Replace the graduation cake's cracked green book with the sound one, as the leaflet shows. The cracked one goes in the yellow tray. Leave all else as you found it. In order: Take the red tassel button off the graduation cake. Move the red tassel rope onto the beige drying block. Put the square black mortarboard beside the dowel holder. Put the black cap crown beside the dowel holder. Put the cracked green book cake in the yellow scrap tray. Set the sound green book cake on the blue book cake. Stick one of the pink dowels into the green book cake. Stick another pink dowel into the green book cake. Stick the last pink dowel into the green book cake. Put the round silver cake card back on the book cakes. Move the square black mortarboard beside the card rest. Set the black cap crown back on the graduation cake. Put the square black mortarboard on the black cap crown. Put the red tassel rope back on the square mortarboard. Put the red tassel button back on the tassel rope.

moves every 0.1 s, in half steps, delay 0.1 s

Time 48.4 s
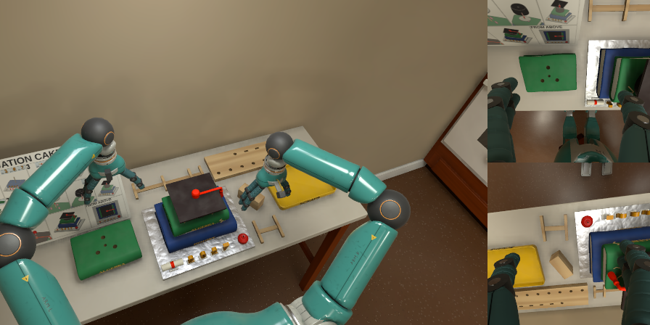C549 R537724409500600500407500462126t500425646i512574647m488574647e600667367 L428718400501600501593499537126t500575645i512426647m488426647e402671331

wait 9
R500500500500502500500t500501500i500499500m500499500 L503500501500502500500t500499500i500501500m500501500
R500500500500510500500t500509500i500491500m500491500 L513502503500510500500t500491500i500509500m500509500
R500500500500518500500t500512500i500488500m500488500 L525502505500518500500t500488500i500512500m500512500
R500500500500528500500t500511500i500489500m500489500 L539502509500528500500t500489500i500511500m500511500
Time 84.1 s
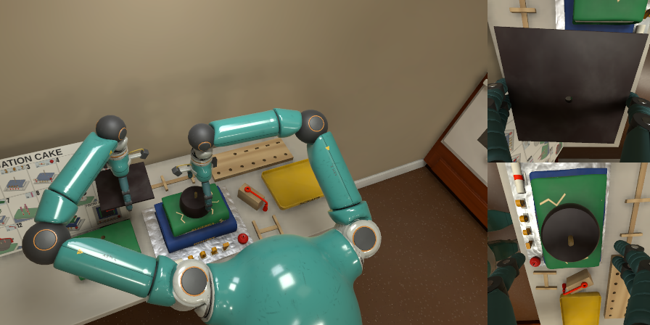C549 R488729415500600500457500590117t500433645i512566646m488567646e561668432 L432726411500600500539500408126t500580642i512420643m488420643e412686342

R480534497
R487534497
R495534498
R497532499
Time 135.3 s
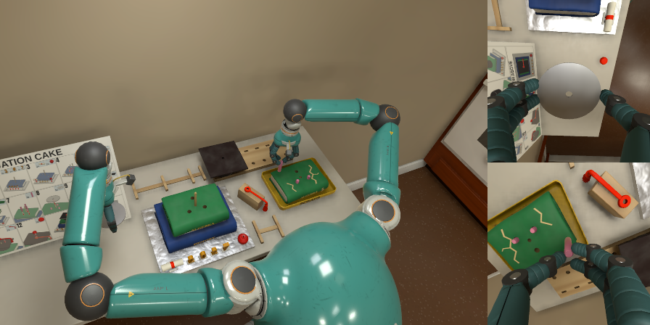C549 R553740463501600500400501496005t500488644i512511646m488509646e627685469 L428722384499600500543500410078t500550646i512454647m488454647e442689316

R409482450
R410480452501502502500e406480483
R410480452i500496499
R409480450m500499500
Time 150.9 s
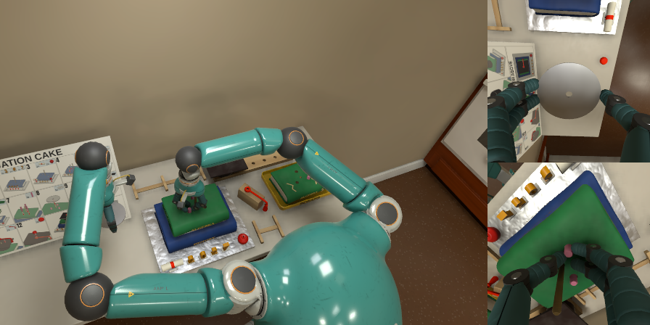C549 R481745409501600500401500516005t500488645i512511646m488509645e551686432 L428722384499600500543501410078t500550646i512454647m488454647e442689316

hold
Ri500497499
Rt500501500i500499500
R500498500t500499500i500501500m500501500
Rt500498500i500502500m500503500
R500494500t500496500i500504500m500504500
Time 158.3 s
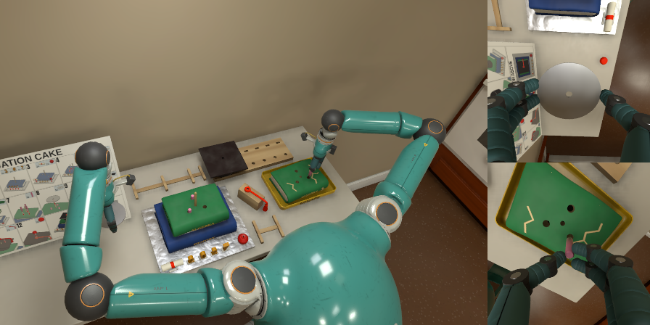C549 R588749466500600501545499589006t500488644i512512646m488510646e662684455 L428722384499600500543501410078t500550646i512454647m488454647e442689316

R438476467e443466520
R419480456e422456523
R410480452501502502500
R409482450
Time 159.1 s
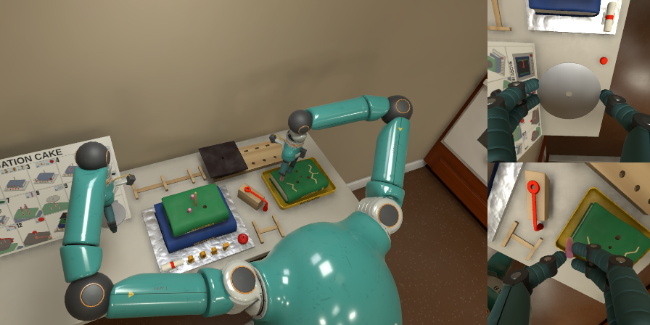C549 R556738448501600501547499588006t500488644i512512646m488510646e628670462 L428722384499600500543500410078t500550646i512454647m488454647e442689316

R409482450e401476483
R409482450e403482478
R410482452e407486474
R411480449499502503500e411488467
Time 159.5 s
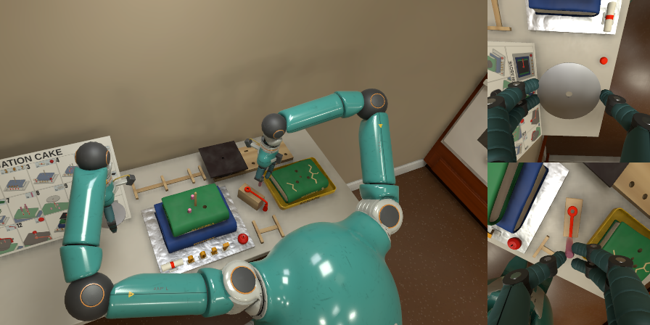C549 R535734436501600501547499588006t500488644i512512646m488510646e605665458 L428722384499600500543500410078t500550646i512454647m488454647e442689316

R411482449e413492462
R412482451
R410482452
R412482451501502502500
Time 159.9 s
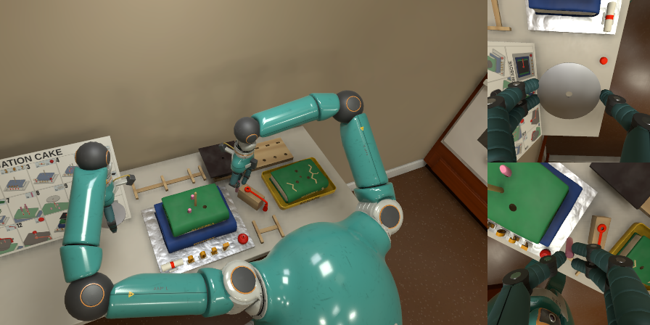C549 R518730427501600500548499588006t500488644i512512646m488510646e585663449 L428722384499600500543500410078t500550646i512454647m488454647e442689316

R418484455
R427486459e435506444
R447492471
R466498482
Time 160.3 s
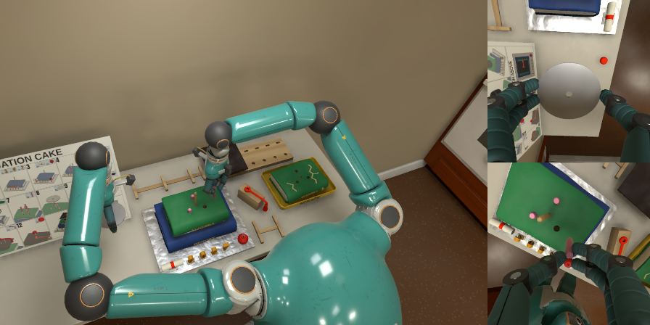C549 R499726416501600500549499587006t500488644i512512646m488510646e568665437 L428722384499600500543500410078t500550646i512454647m488454647e442689316

R484500490
hold
hold
hold
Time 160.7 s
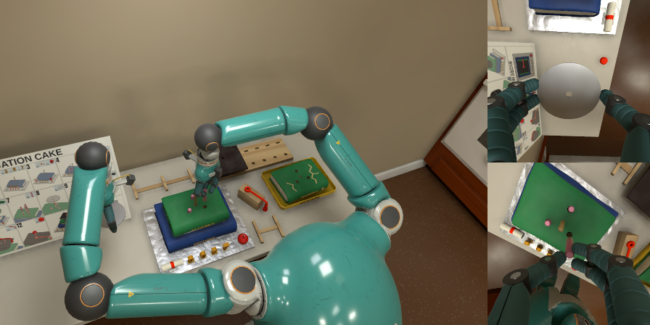C549 R493726412500600501549500587006t500488644i512512646m488510646e564666434 L428722384499600500543501410078t500550646i512454647m488454647e442689316

R500516500
R500530500
R501534502
R500530500
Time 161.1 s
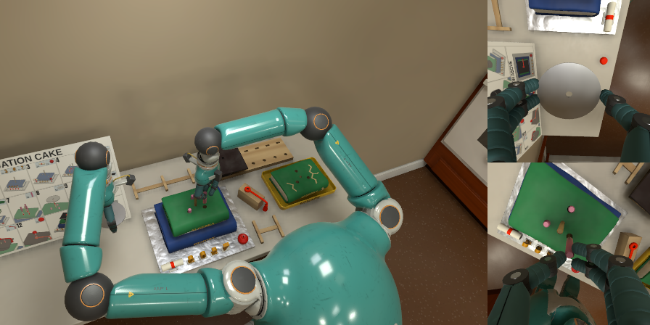C549 R493730412500600501549500587006t500488644i512512646m488510646e564667435 L428722384499600500543501410078t500550646i512454647m488454647e442689316

R500524500
R500518500
R500514500
R500512500
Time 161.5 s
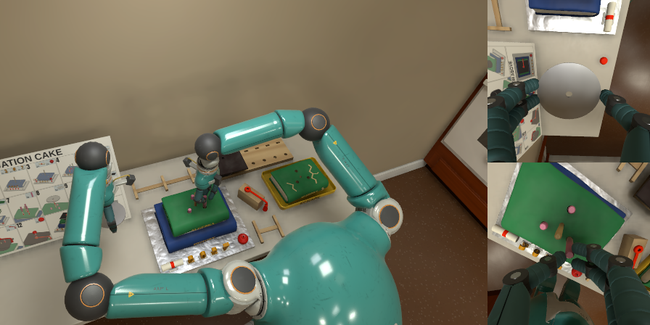C549 R493734412500600501549500587006t500488644i512512646m488510646e563669436 L428722384499600500543501410078t500550646i512454647m488454647e442689316

hold
hold
hold
R500514500
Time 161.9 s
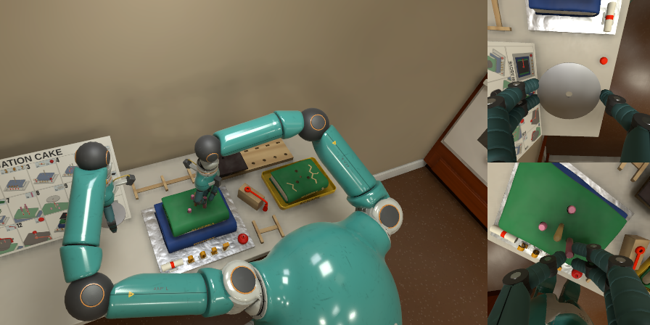C549 R493736412500600501549500587006t500488644i512512646m488510646e563670436 L428722384499600500543501410078t500550646i512454647m488454647e442689316

R500528500
R500534500
R501534502e494508501
R500526500
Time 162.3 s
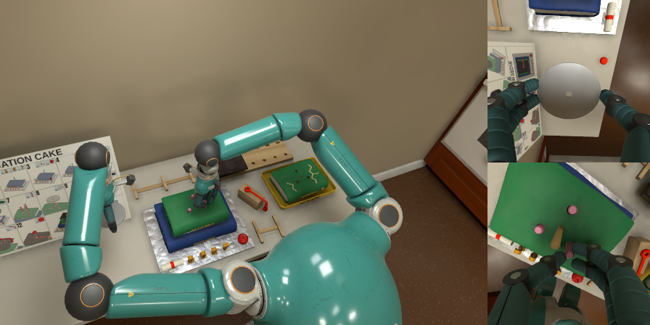C549 R493741412500600501549500587006t500488644i512512646m488510646e562672437 L428722384499600500543501410078t500550646i512454647m488454647e442689316

R500516500
R500510500
hold
hold
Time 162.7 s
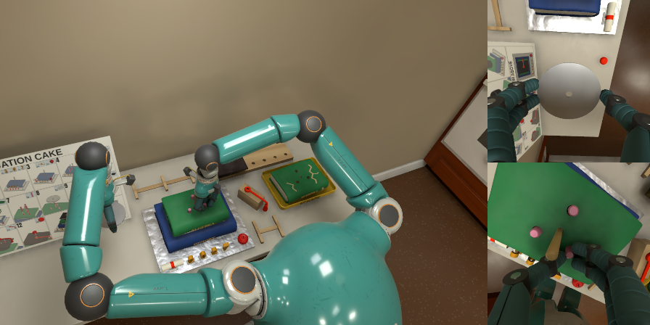C549 R493745412500600501549500587006t500488644i512512646m488510646e562673437 L428722384499600500543501410078t500550646i512454647m488454647e442689316

hold
Rt500501500i500499500
R501498502t500501500i500499500
R501496502t500498500i500502500m500502500
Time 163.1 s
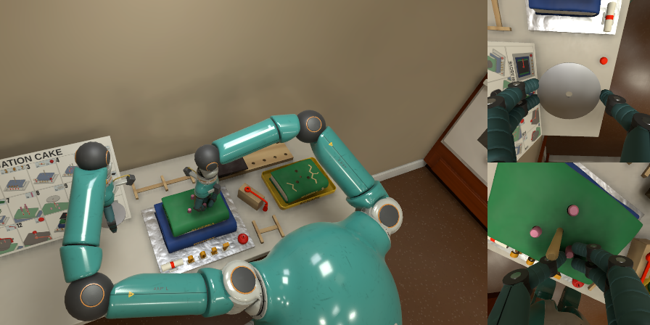C549 R493745412500600501549500587006t500488645i512512647m488510646e562673437 L428722384499600500543501410078t500550646i512454647m488454647e442689316

R500492500t500497500i500503500m500503500
R499474498t500495500i500504500m500505500
R500454500t500495500i500505500m500506500
R500440500t500495501m500505501
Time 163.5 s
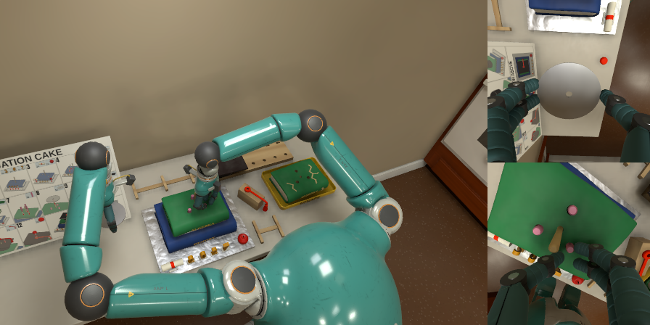C549 R493742412500600500549500587011t500486645i512515647m488513646e562672437 L428722384499600500543501410078t500550646i512454647m488454647e442689316

R500436500m500504501 L504500503
R501442506499498498500 L520502512
R503454519499492498500t500499500i500501500e509484495 L541502522
R509486552500480500500t500499500 L562502533
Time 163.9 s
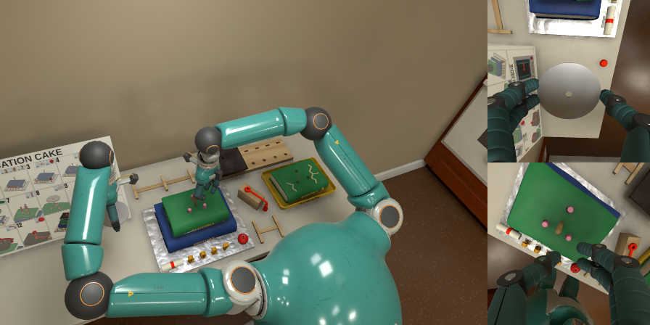C549 R493729413500600500548500587020t500481646i512518647m488518647e564668435 L430722385499600500543501410078t500550646i512454647m488454647e442689317

R516518584500468500500 L578504543
R522538599499462498500 L586506548
R520540600500460500500 L588504549e499486550
R518542596502460499500 L588504549
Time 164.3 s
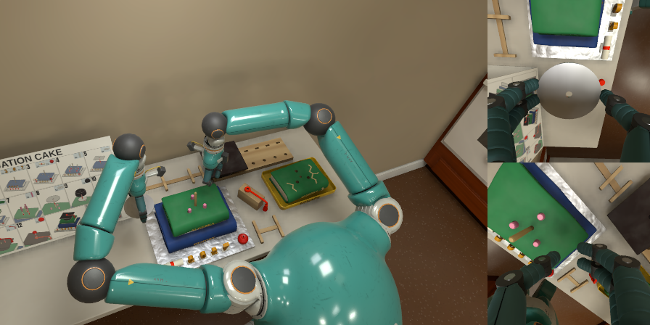C549 R496732432500600500525500597021t500480646i512519647m488518647e569671444 L449724396499600500543500410078t500550646i512454647m488454647e440688324

R519544594502460499500e524534542 L587502547
R520546595500460500500e525534539 L581504544
R518546596500462500500e523538535 L571506537
R520546595500462500500e517540532 L548514527
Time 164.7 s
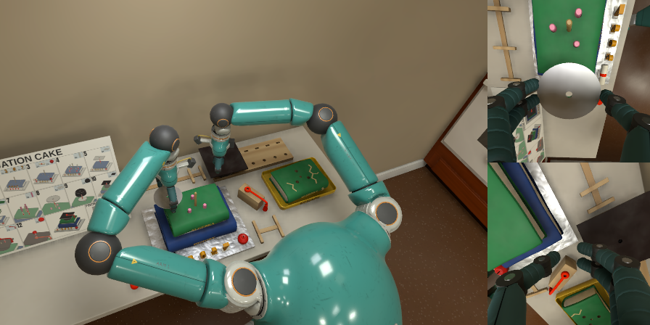C549 R501742453500600500495500600021t500480646i512519647m488518647e574679454 L467725406500600500543500410078t500550646i512454647m488454647e441684337

R519542594500460500500 L526518516
R518542587502462499500 L510514506
R515538578502468499500 L503506501
R511528560500476500500
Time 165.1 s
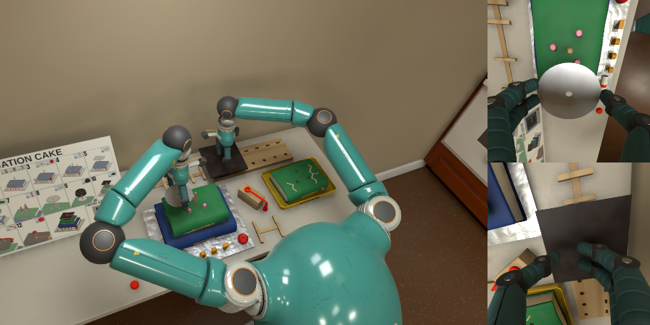C549 R504750471500600500470500595021t500480646i512519647m488518647e578688460 L473727409500600500543500410078t500550646i512454647m488454647e442684343

R508520541500482500500
R504510521
hold
hold
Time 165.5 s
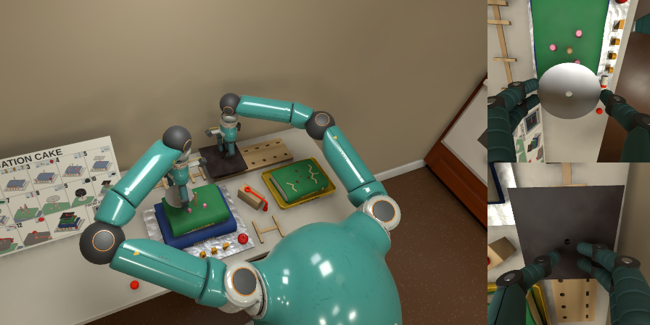C549 R506755481500600500457500590021t500480646i512519647m488518647e578693462 L473727409500600500543500410078t500550646i512454647m488454647e441684343

hold
hold
L513502507
L528504515
L536504517
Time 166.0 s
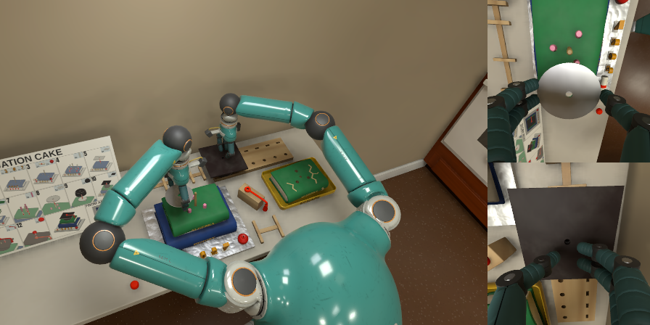C549 R506755481500600501458500591021t500480646i512519647m488518647e578693462 L474728409500600500543500410078t500550646i512454647m488454647e442684344

L536504517
L533504517
L531504516
L522508511
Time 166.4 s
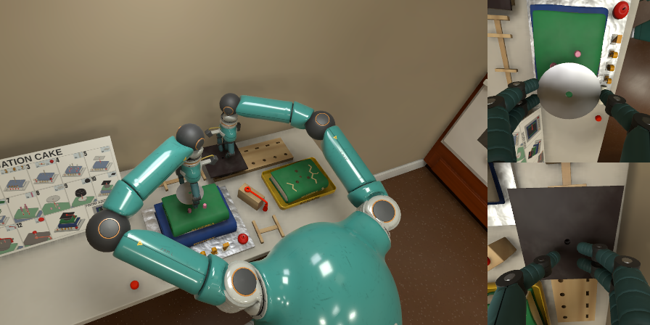C549 R506755481500600501458500591021t500480646i512519647m488518647e578693462 L481729413500600500543500410078t500550646i512454647m488454647e443684351

L513512507
L504514503
L500512500
L500508500
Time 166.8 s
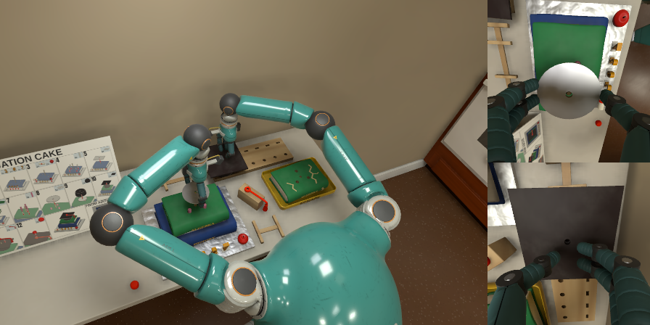C549 R506755481500600501458500591021t500480646i512519647m488518647e578693462 L485731415500600500543500409078t500550646i512454647m488454647e444684354

hold
hold
hold
L498514501
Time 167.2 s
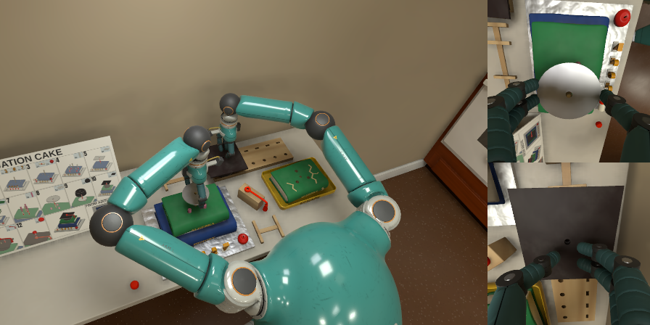C549 R506755481500600501458500591021t500480646i512519647m488518647e578693462 L485732415500600500543500410078t500550646i512454647m488454647e443685354

L498530501
L500538500e496508497
L500538500
L500532500
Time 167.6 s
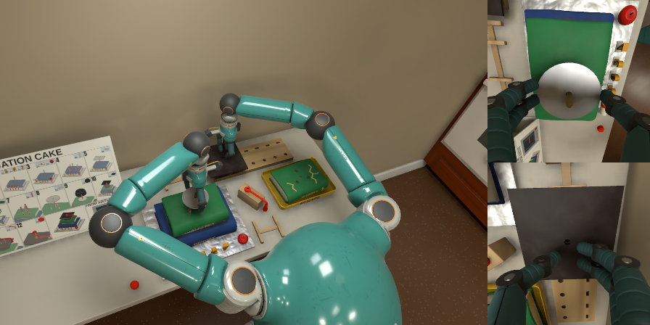C549 R506755481500600500458500591021t500480646i512519647m488518647e578693462 L485738415500600500543500410078t500550646i512454647m488454647e443686354

L500530500
L500524500
L500514500501500502500
L500506500
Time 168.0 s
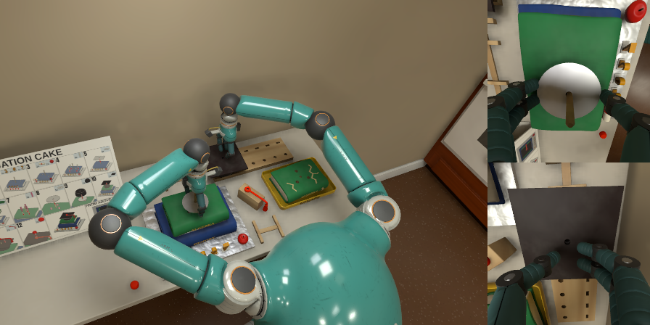C549 R506755481500600501458500591021t500480646i512519647m488518647e578693462 L485744415500600500543500410078t500550646i512454647m488454647e442689354

hold
hold
hold
R522500507t500492500i500508500m500509500 Lt500498500i500501500m500501500
R548500514t500483500i500516500m500517500 L500498500t500499500i500500501m500500501
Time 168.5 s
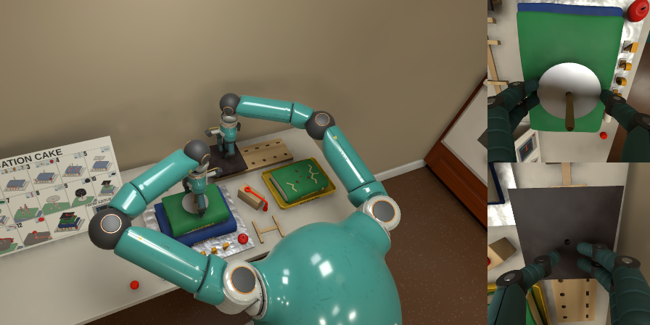C549 R506755481500600501458500591021t500480646i512519647m488518647e578693462 L485745415500600500543501410078t500550646i512454647m488454647e442689354

R571500520t500476500i500524500m500524500e570480527 L500496500t500502500i500498500m500498500
R584500522t500474500i500527500m500527500 L500492500t500503500i500497500m500497500
R592498525t500473500i500528500m500528500 L500474500t500504500i500496500m500496500
R596500525t500475499i500525499m500525499 L500454500t500507500i500491500m500492500
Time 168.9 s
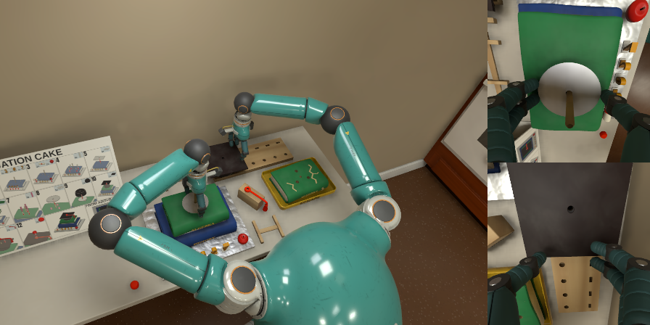C549 R520755485500600501458499591066t500457646i512541647m488541647e592690467 L484744415500600501543501410081t500551646i512453647m488452647e442688354

R597498526i500517499m500517499 L502440499t500514500i500484500m500484500
R597500526499498498500e587492507 L504436503t500521500i500478499m500478499
R588500522t500497500e575492502 L507440519t500525495i500474495m500474495
R575500520e567498499 L513448543t500523491i500475490m500475490
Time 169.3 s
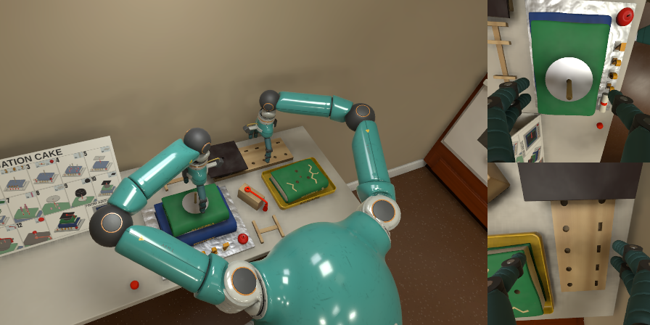C549 R539755490500600501457499590113t500434645i512565647m488565647e613689471 L485734415500600501543501410104t500562646i512441648m488441648e444684354

R558500517e555500497 L523470571t500516491
R542502512e535500498 L532492592500502500500e541490584
R522500507 L534508600t500503498e548496588
L531516599500502500500e550504584
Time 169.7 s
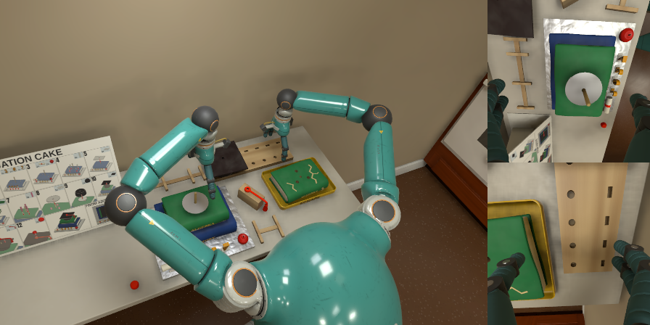C549 R555755494500600501457499590117t500432645i512566647m488566647e625688470 L489725429500600500542500409126t500588637i512413639m488413639e450681368

L528532594
L528546589
L529558586
L528562585503502501500
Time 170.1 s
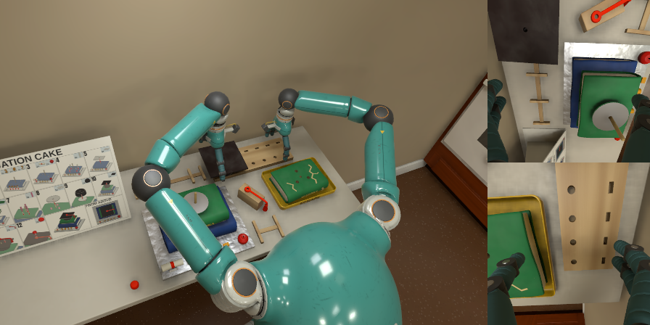C549 R555754494500600501457500590117t500432646i512566647m488566647e626688470 L496731451500600499541499409126t500589637i512412638m488412638e461684386

L527564583
L525564579502502499500
L523560574
L520556564
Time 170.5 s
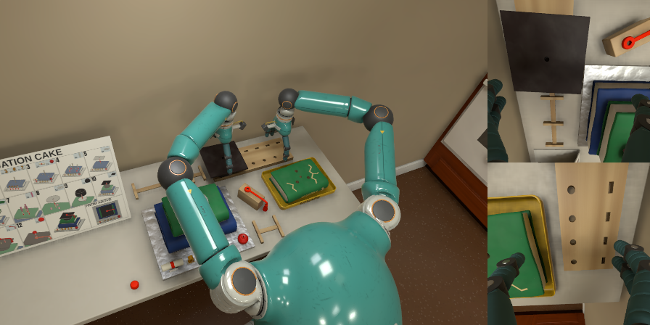C549 R555754494500600501457500590117t500432646i512566647m488566647e626688470 L502745469500600500540500408126t500589637i512412638m488412638e474693401

L516544548
L510530533
L505516518
hold
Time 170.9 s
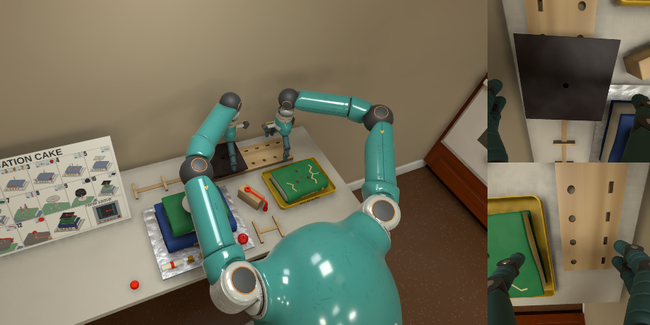C549 R555754494500600501457500590117t500432646i512566647m488566647e626688470 L505754479500600500540500408126t500589637i512412638m488412638e486700408

hold
hold
L495516498
L491534496
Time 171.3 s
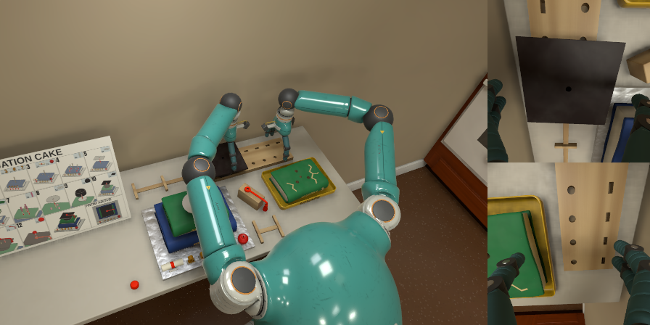C549 R555754494500600501457500590117t500432646i512566647m488566647e625688470 L505755481500600500540500408126t500589637i512412638m488412638e487700409

L491538496
L495534498500502500500
L497528499
L499524498
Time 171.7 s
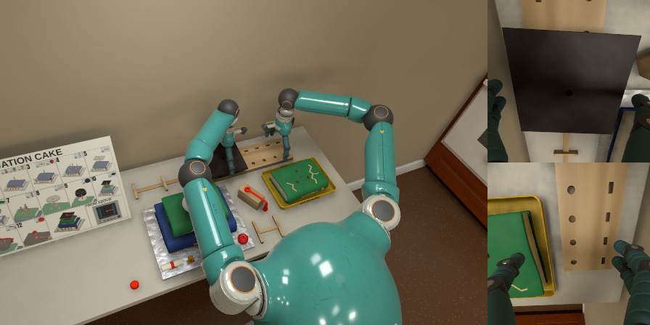C549 R555755494500600501457500590117t500432646i512566647m488566647e626688470 L504762480500600500540500408126t500589637i512412638m488412638e484704408

hold
L500504500
hold
hold
Lt500493505i500505504m500505504
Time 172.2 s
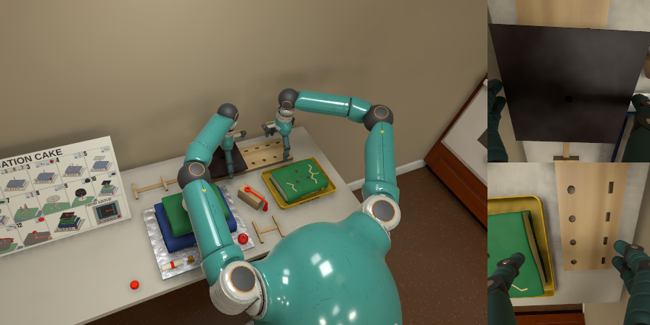C549 R555754494500600501457500590117t500432646i512566647m488566647e626688470 L503766480500600500539501408126t500589637i512412638m488412638e484705408

hold
Lt500493505i500505504m500505504
Lt500498501i500507504m500507504
Lt500496502i500504502m500504502
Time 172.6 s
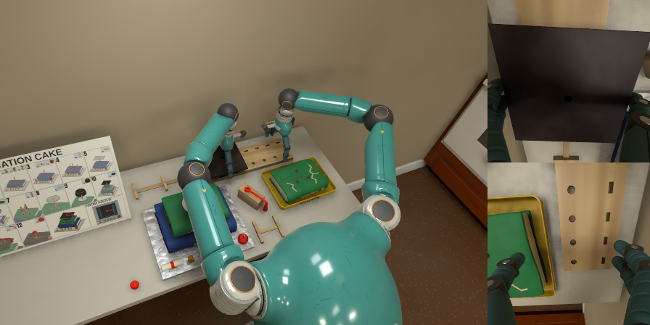C549 R555754494500600501457500590117t500432646i512566647m488566647e626688470 L503766480500600500539500408126t500584641i512416641m488416641e484705408

Lt500492503i500506502m500506502
Lt500488505i500506502m500506502
L500500500i500506503m500506503
Li500506503m500506503
Li500507503m500507503
Lt500493503
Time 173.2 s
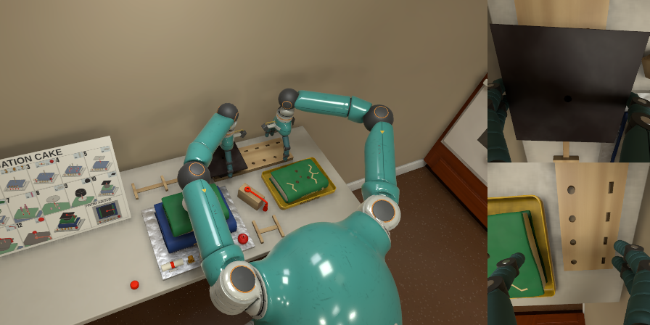C549 R555754494500600501457500590117t500432646i512566647m488566647e626688470 L503766480500600500539500408126t500580642i512417641m488418642e484705408

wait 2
L500496500
L500490500
L500484500
L500478500
L500472500
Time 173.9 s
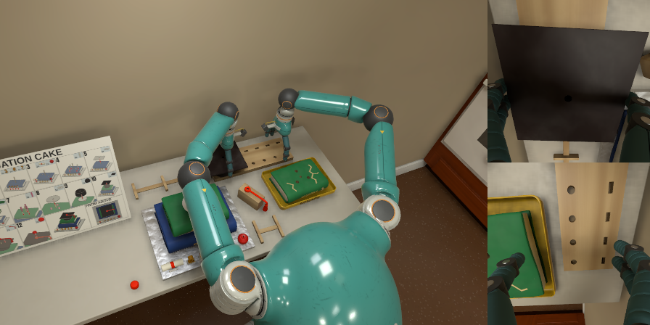C549 R555755494500600501457500590117t500432646i512566647m488566647e626688470 L503764480500600500539500408126t500579643i512419642m488419642e484704408

L499466498
L490462489
R496500497 L481458481
R478500493 L467458467
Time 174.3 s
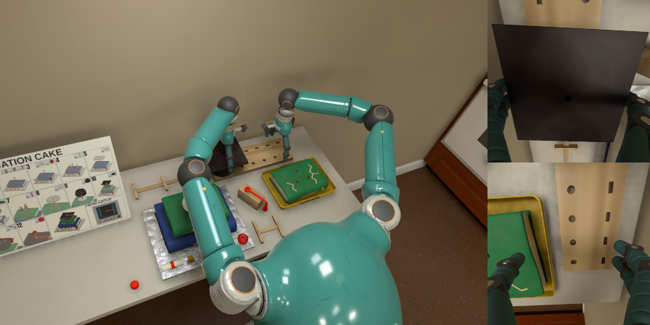C549 R555754494500600501457500590117t500432646i512566647m488566647e626688470 L503757479500600501539501408126t500579643i512419642m488420642e483701407

R455502487 L456458455
R433502483 L448456448
R417502480e425500498 L446456444e440464450
R408502475e414500495 L446462443
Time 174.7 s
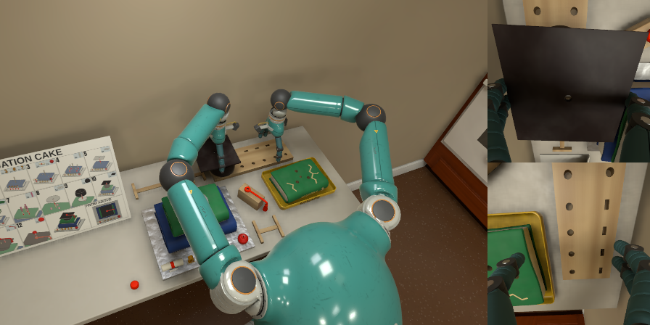C549 R546755492501600500457500590117t500432646i512566647m488566647e617689471 L494747470500600501539501408126t500579643i512419642m488420642e471695399

R406500474e410504491 L445466441
R404500475e409506484 L444470439
R406502474 L442474440
R414502477 L441478438
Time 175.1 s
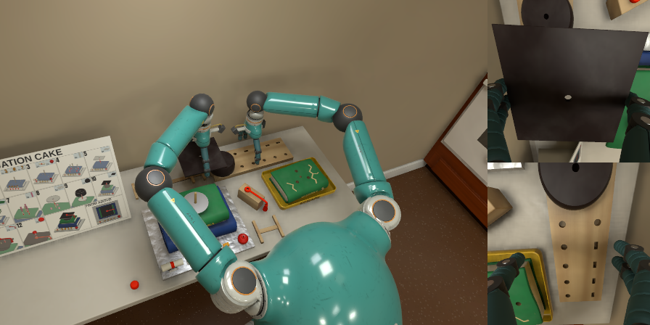C549 R526755486501600500457500590117t500432646i512566647m488566647e598690469 L482740457500600501539501408126t500579643i512419642m488420642e459689386

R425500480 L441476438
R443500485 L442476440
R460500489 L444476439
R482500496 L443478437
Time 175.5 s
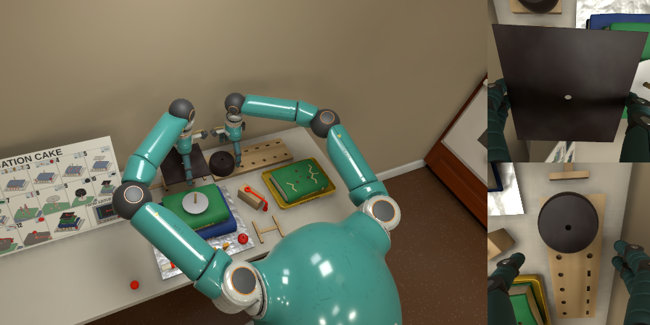C549 R510755482501600500457500590117t500432646i512566647m488566647e581693463 L470735445500600501539501408126t500579643i512419642m488420642e449688372

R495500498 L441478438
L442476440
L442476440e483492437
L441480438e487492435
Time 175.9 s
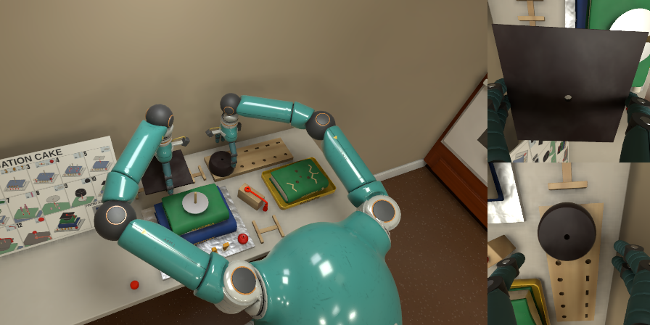C549 R507755481501600500457500590117t500432646i512566647m488566647e578694462 L456730429500600501539501408126t500579643i512419642m488420642e443687358

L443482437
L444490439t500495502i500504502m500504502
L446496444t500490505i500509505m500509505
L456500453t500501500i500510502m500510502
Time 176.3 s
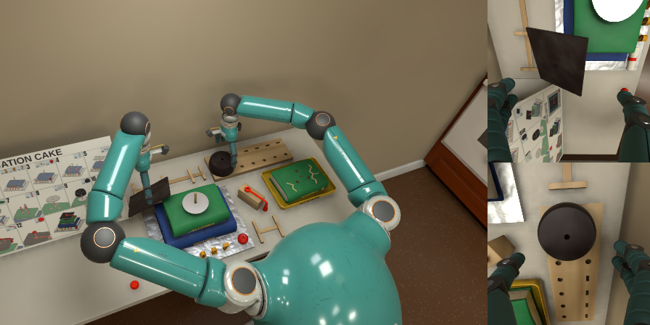C549 R507755481500600500457500590117t500432646i512566647m488566647e579694462 L443726415500600501539501408126t500573645i512424644m488424644e441687343

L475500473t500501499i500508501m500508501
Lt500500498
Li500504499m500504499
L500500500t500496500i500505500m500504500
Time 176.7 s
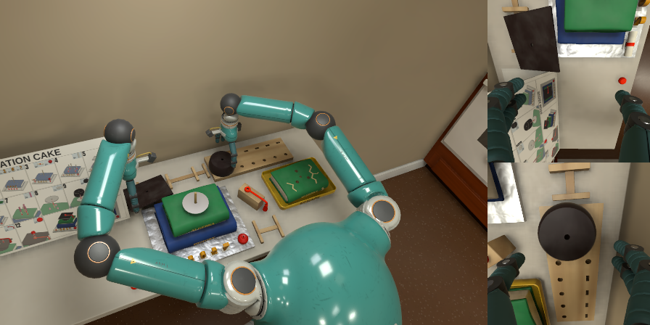C549 R507755481500600500457500590117t500432646i512566647m488566647e579694462 L437726409499600501539501408120t500571646i512434647m488434647e440688337

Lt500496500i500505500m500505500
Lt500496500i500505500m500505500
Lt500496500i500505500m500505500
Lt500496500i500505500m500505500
